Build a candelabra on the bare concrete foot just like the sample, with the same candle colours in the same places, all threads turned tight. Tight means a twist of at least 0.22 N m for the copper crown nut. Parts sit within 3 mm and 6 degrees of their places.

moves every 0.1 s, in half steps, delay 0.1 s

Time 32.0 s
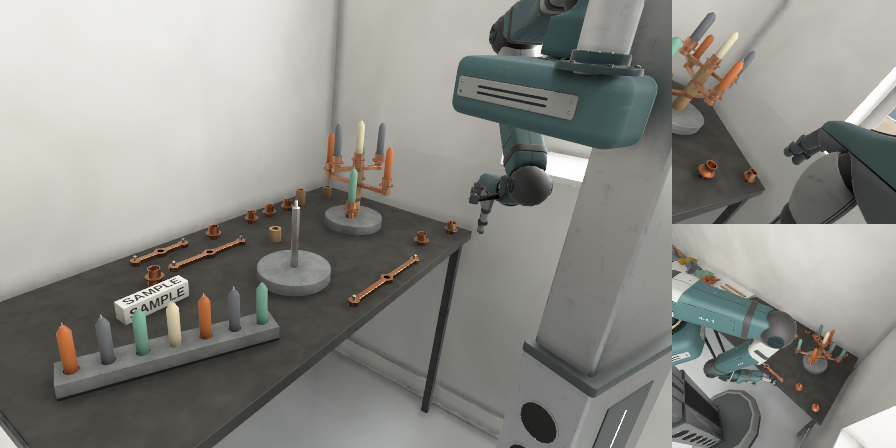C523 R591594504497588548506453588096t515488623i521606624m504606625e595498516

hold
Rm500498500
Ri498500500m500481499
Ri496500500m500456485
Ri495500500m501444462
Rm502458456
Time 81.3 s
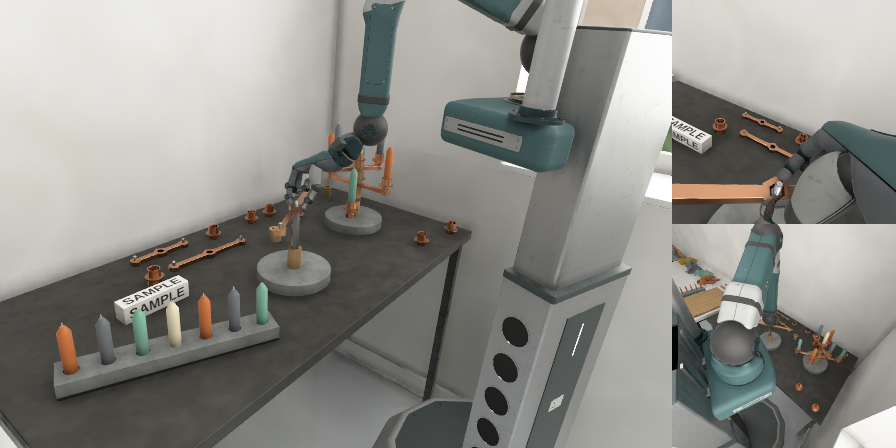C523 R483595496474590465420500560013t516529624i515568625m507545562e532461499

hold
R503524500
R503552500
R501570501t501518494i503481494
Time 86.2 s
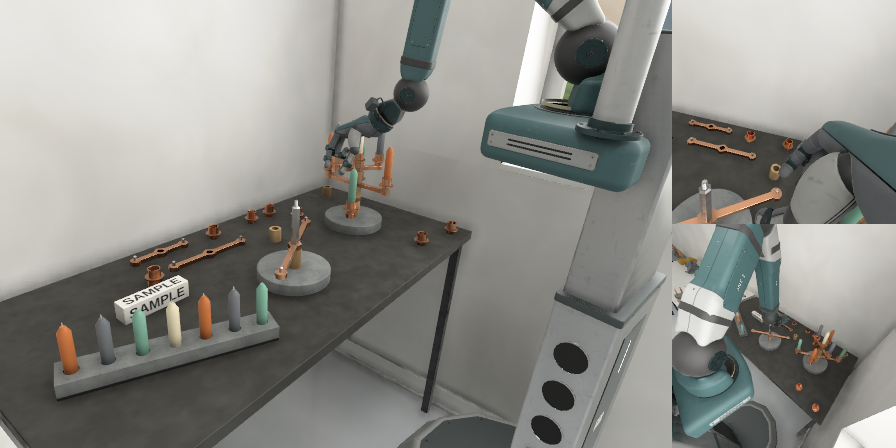C523 R504575505466590473437500578025t515520624i515575625m507544574e560443493

B442496579
B443496577
R500500500 B445496576
B449496571
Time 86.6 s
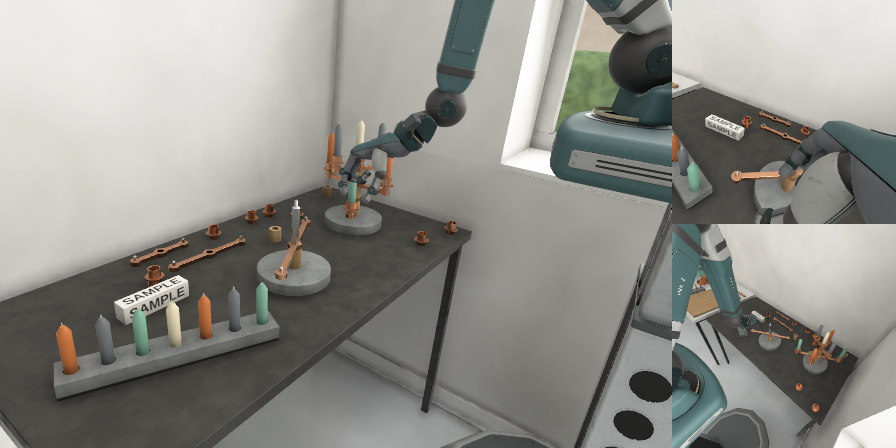C523 R516575460473590465421500561025t515520624i515575625m507544574e573444461

R499500501 B453497564
B459497554
R500500503 B467498544
B475499534
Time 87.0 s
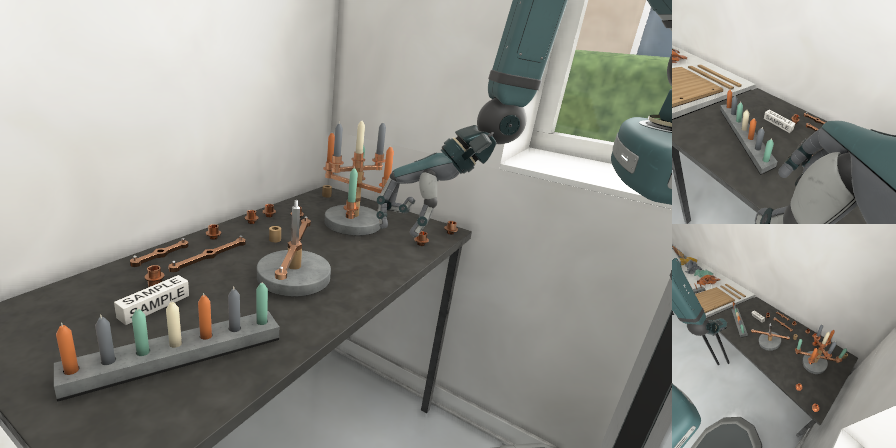C523 R534575426480590461411500545025t515520624i515575625m507544574e589444438

R497502503 B484499521
hold
R497500503 B502499502
B512499497
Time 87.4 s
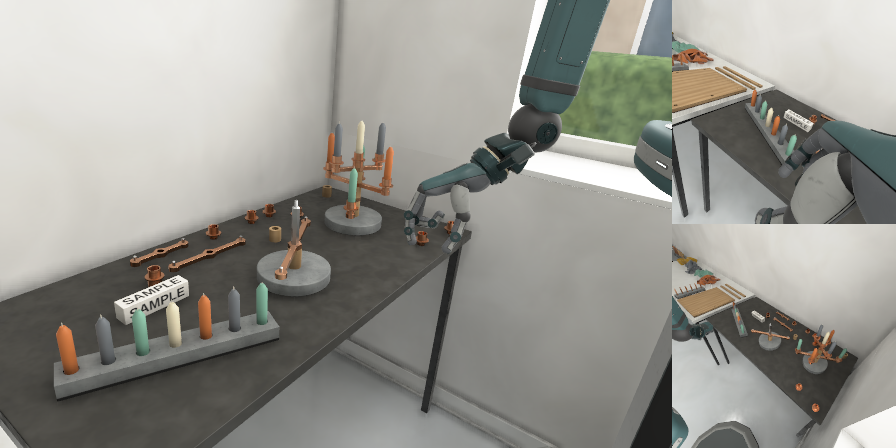C523 R542575415483590460408500539025t515520624i515575625m507544574e596444430

B522499495
B531499493
B539499492
B547499489
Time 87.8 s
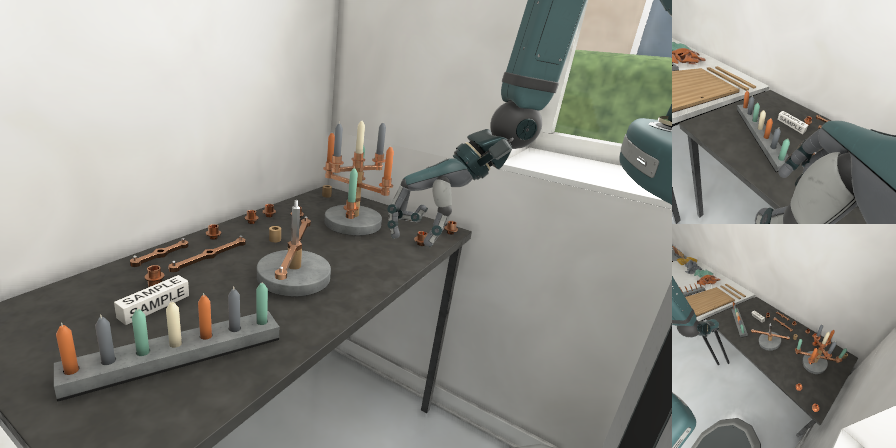C523 R536575420482590460409499541025t515520624i515575625m507544574e589444435

B554499486
B560499482
B564499480
B568499478
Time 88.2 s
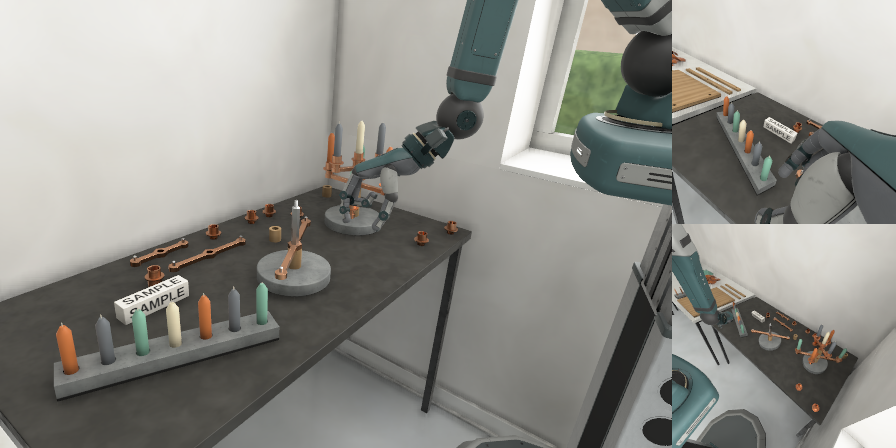C523 R512575435480590461411500546025t515520624i515575625m507544574e568444446

B571499477
B572499476
B572498475
R501500501500500500500 B571498475
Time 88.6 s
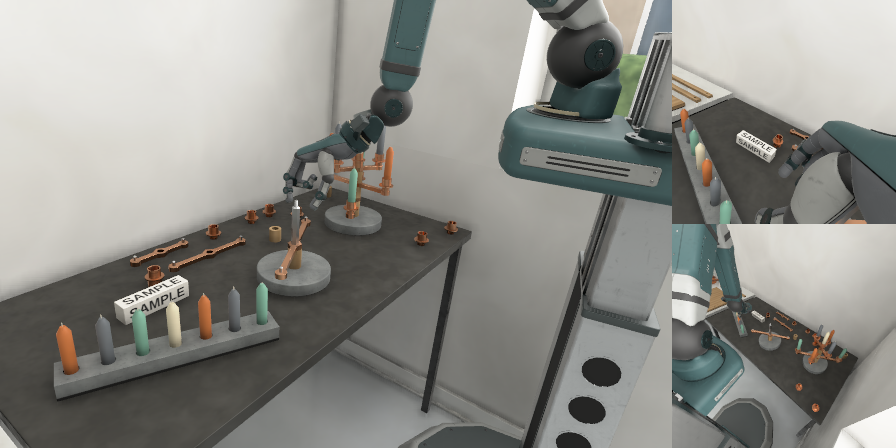C523 R485575455477590463414500552025t515520624i515575625m507544574e542443462

B568499477
B564499480
B560499479
B554499481
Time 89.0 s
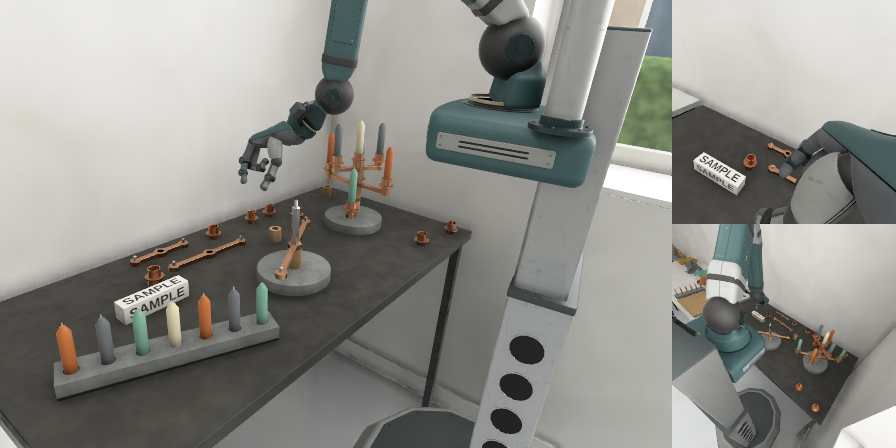C523 R460576478475590464418500558025t515520624i515575625m507544574e517444481

B546499484
B538499487
B530500490
B522500494
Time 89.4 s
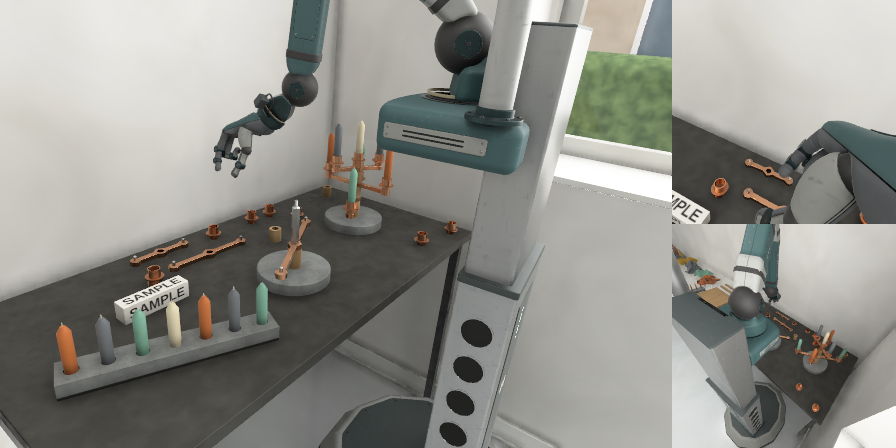C523 R443576495473590466421500562025t515520624i515575625m507544574e500444495

B512500496
hold
hold
hold
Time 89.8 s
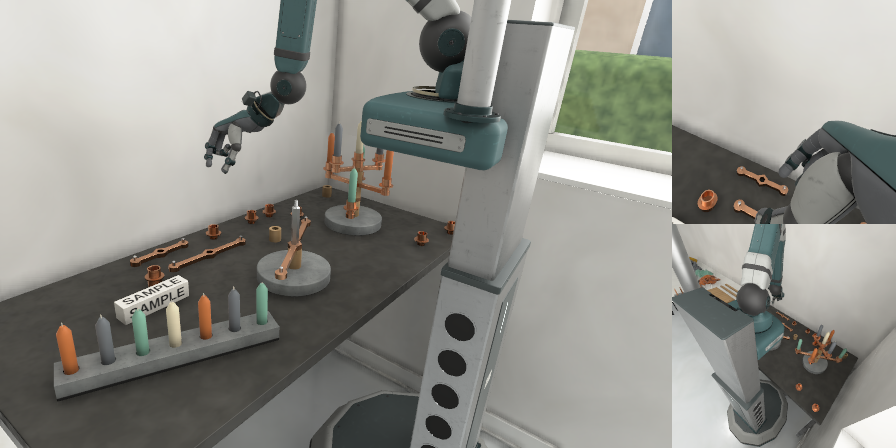C523 R438576500473590466422500562025t515520624i515575625m507544574e495444499

hold
hold
hold
hold
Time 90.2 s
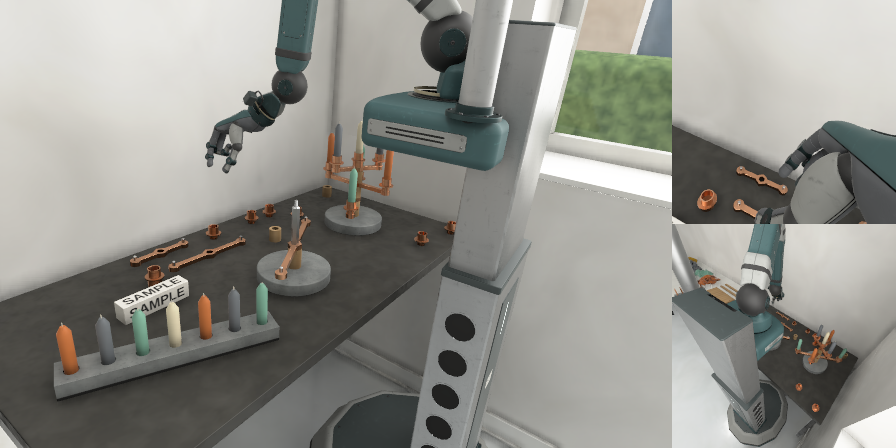C523 R438576500472590466422500563025t515520624i515575625m507544574e495444499

hold
R500500500
hold
R503498503t500497500i500502500
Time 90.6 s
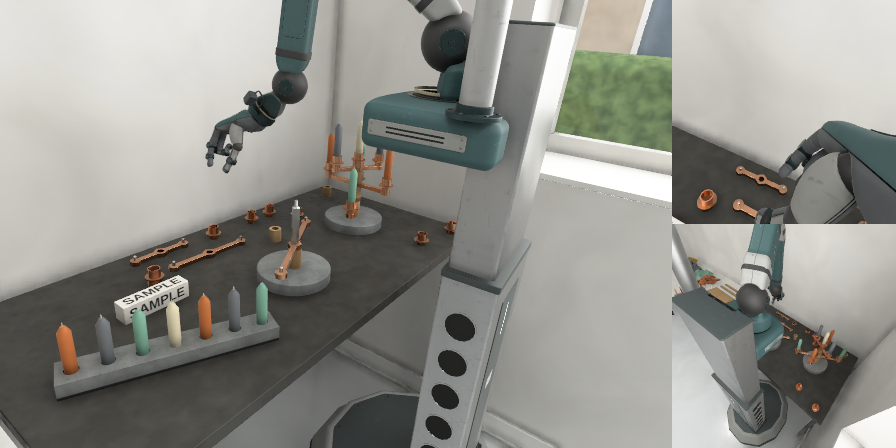C523 R438575500472590466422500563025t515520624i515575625m507544574e495444499

R511494528503504497500
R525490558504510496500
R535486581506514495500
R540482596507514493500
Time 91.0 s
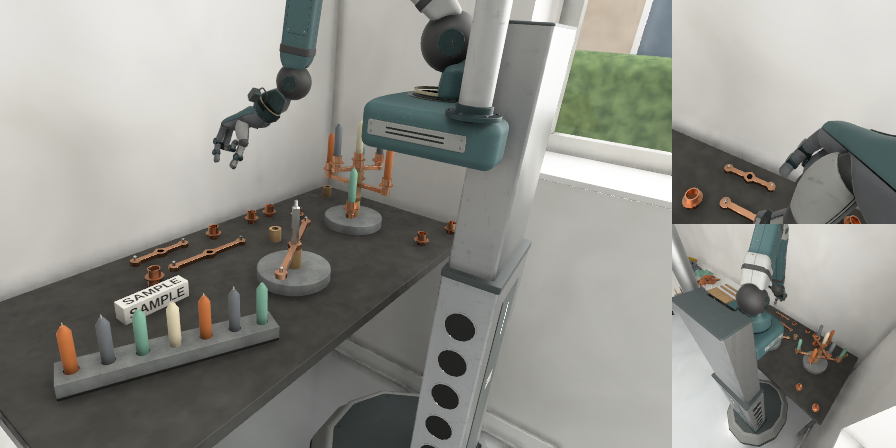C523 R441574505473591468424500565028t515517624i515577625m507544574e497442502

R541482600509516492500
R543482601508516490500
R544484603508516490500
R544486603508516490500
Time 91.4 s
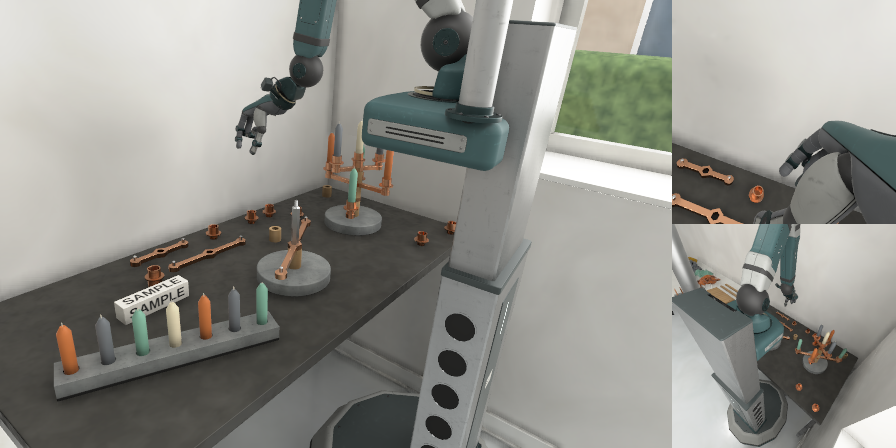C523 R450570528475594477433500574028t515517624i515577625m507544574e505437511

R544488603508514490500
R544490606508514490500
R544492606508514490500
R547496606508514490500
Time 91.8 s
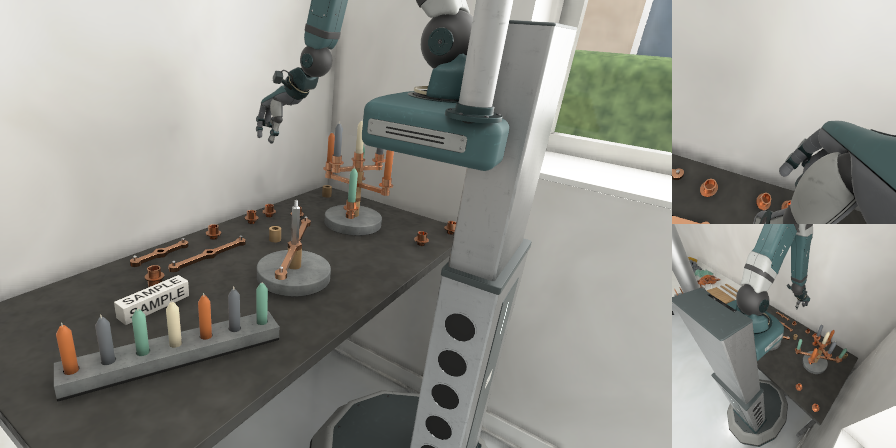C523 R459568549479597484441501581028t515517624i515577625m507544574e513435518

R545498604508512490500
R545500604508512490500
R544500606508510490500
R545500604508508490500
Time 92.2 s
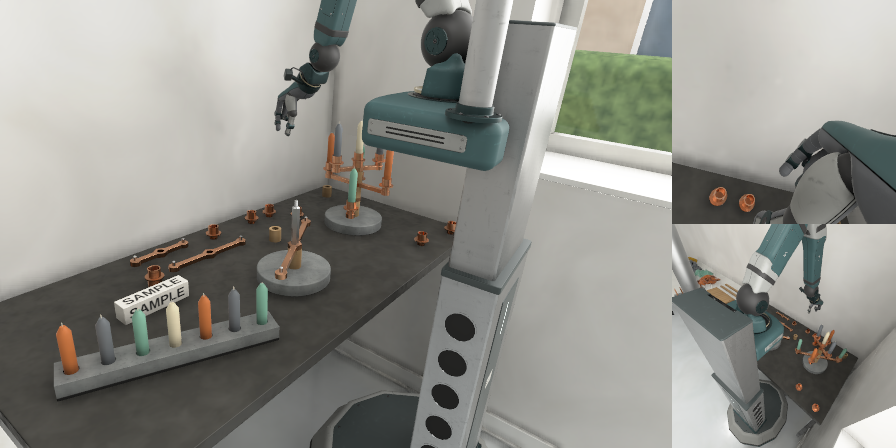C523 R468568570484598490449500586028t515517624i515577625m507544574e518436526

R547502603506508489500
R547504603506508489500
R546516602506506492500
R543530599506504492500
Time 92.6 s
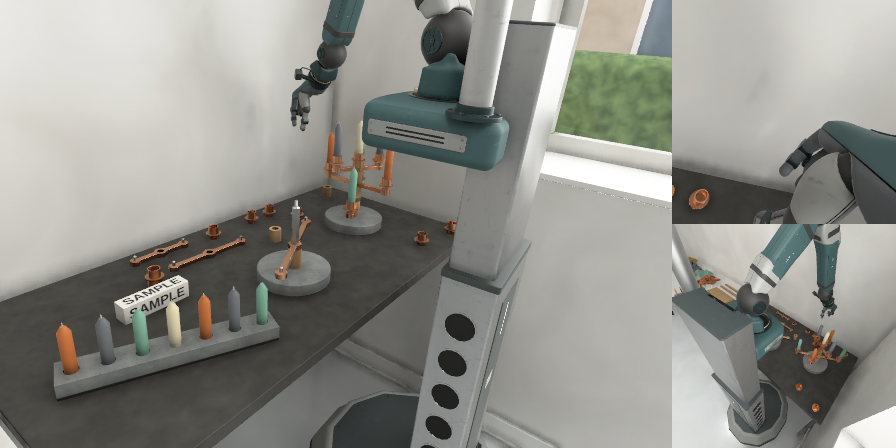C523 R477569591491599495454500589028t515517624i515577625m507544574e522439535

R541550590505504490500
R537564583506502492500
R534574574505502493500
R530582567505502493500
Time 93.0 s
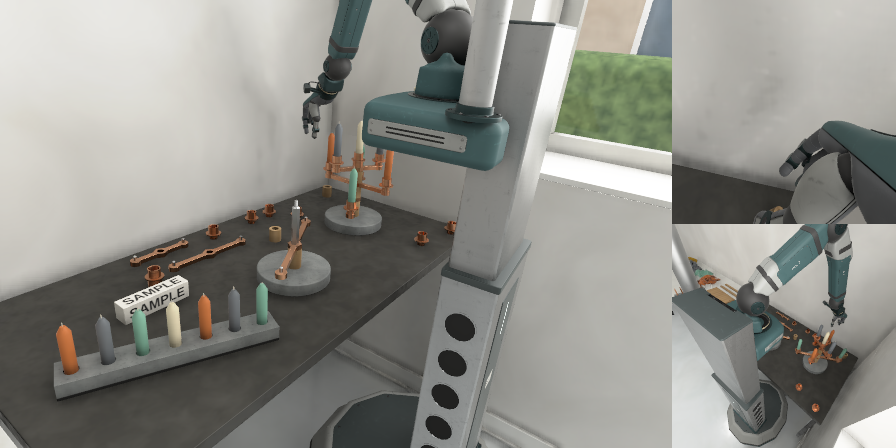C523 R485580610497600498456500590028t515517624i515577625m507544574e523449547

R528586564505500493500
R528586564505500493500
R528586564505500493500
R528586561506500495500
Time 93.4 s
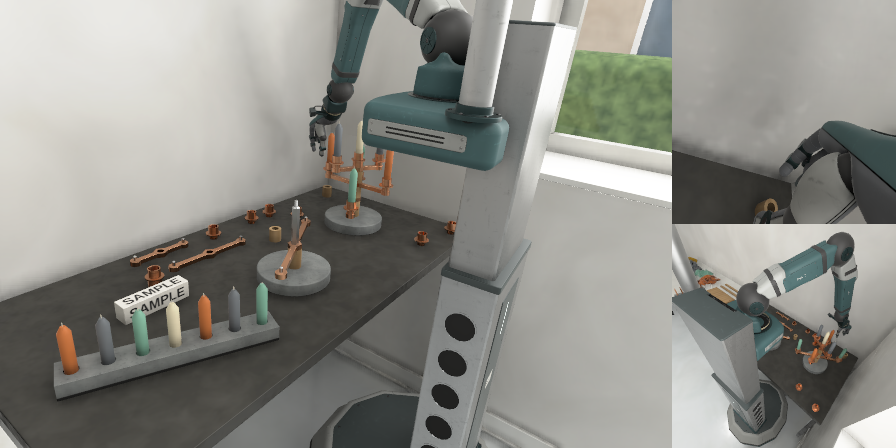C523 R491598623502600500456501590028t515517624i515577625m507544574e523465559

R526584562506500495500
R525582561504500496500
R524578556503500495500
R523570549503498495500
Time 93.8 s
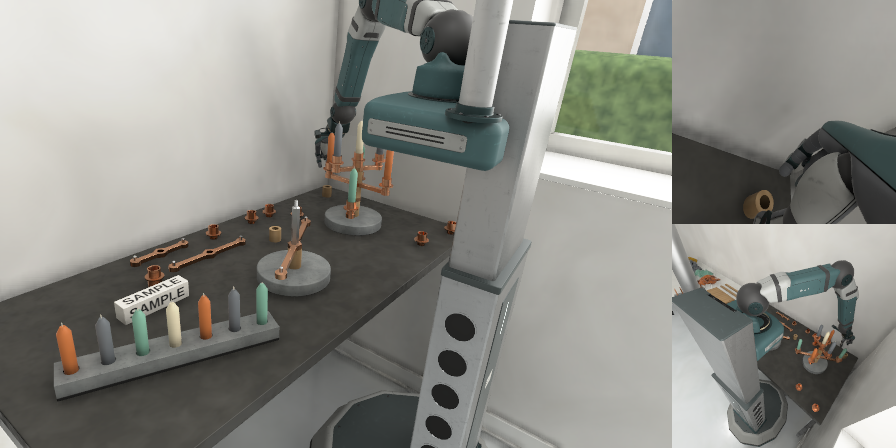C523 R496613635506600502456500590028t515517624i515577625m507544574e525484568

R518558541504498496500
R514546533
R510528520501500499500
R504510507
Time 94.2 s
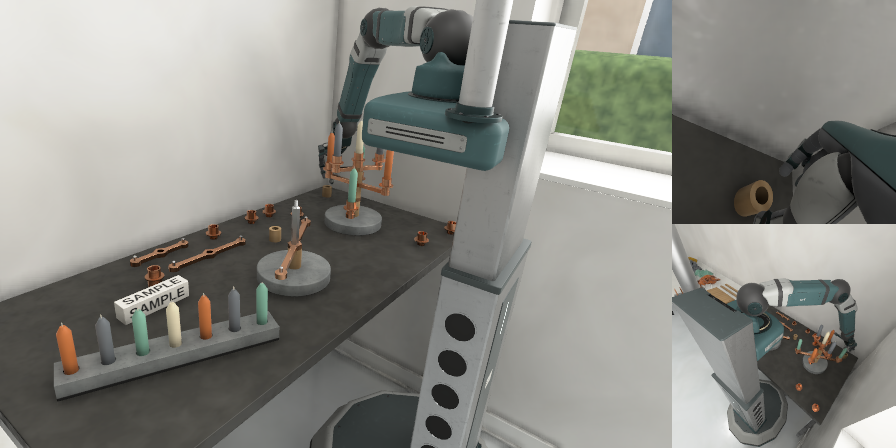C523 R500627644509599504455501590028t515517624i515577625m507544574e527500571

hold
hold
hold
R497518500
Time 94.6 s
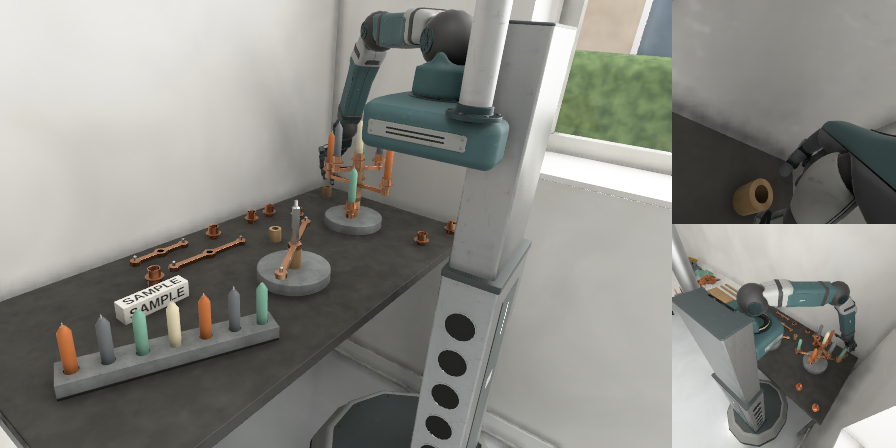C523 R501627645509599504455500589028t515517624i515577625m507544574e528502571

R496536498
R499540499
R500530500
R500518500
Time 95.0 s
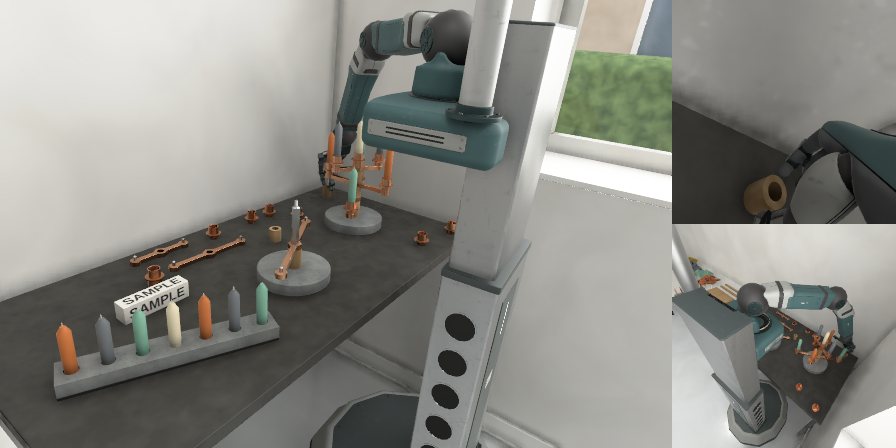C523 R500633645509599504455501589028t515517624i515577625m507544574e528508571

hold
hold
Rt500505500i500496500
hold
Rt500505500
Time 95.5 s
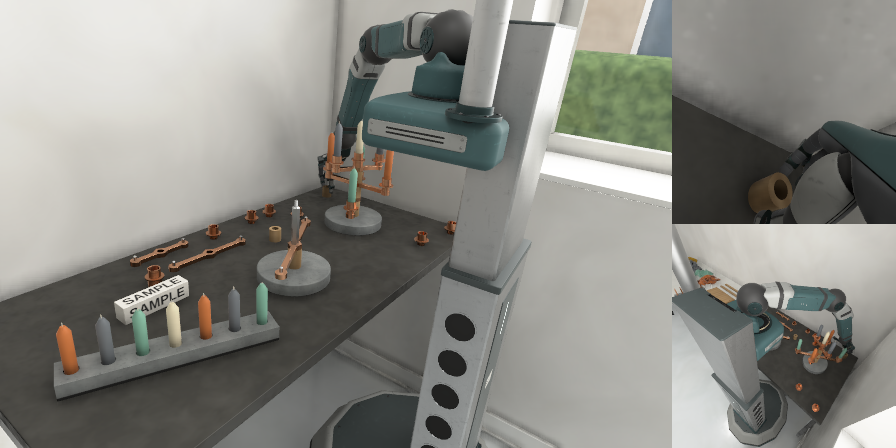C523 R500635645509599504455500589025t515519624i515575625m507544574e528510571

Rt500504500i500497500
Ri500497500
Rt500503500i500497500
Rt500503500i500497500
Rt500503500i500497500
Rt499500500i500501500
